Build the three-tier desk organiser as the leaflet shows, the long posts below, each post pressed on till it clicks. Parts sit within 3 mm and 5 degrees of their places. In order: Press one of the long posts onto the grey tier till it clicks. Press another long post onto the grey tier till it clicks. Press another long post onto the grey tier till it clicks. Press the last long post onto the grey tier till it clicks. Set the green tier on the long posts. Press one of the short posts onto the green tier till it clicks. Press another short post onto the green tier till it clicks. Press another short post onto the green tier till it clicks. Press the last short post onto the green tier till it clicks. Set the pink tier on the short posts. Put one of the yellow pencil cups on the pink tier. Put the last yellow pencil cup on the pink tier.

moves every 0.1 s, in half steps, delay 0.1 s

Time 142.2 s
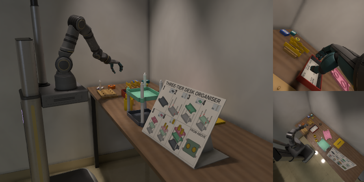C515 R460594759517596521589476539033t513517604i518562605m504562605e410503681

R390532582474464519500
R386534581476466518500
R382538578477470514500
R385540573479474512500
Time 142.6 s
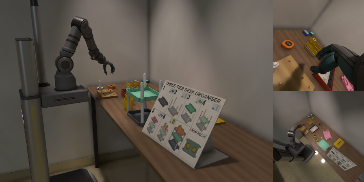C515 R442600771504599509581491557033t513517604i518562605m504562605e414507688

R393544566482478509500
R417544548488484508500
R445542532493490505500
R473530515
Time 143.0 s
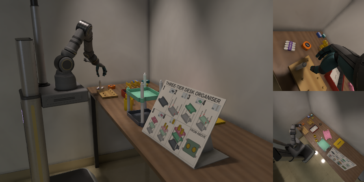C515 R427607780500600501575500566033t513517604i518562605m504562605e418513698

hold
R498506500500498500500
hold
hold
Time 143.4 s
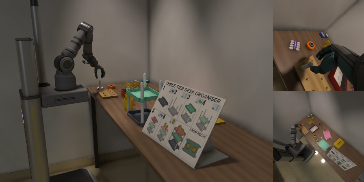C515 R425609781499600500575500567033t513517604i518562605m504562605e418514700

R502498498
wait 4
R502498498
hold
hold
R503522496
R505548497
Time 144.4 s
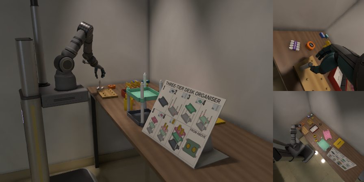C515 R425609781500600500574500567033t513517604i518562605m504562605e418514700

R505578497e525544536
R504594499t500502500i500498500m500497500
R502596498t500503500m500499500
R500588500500500500500t500507499i500496499m500497499
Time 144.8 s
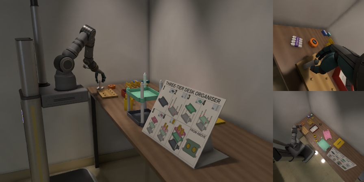C515 R426622781499600500574500567030t513518604i518561605m504561605e422521706

R500570498t500501500i500499500m500499500
R500552498t500504500i500497500m500498500
R500530498t500498501i500500501m500500501
hold
